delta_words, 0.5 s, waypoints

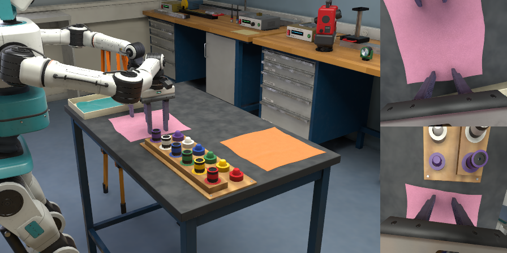R -132 641 1511, 0 100 0, -89 0 -45, 52. L -222 641 1691, 0 100 0, -89 0 -45, 51. Base. Camera 628, -1 39 92, 100 2 0

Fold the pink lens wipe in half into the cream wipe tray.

R down 6 tipnear 1 L down 4 tipaway 0 B500500500
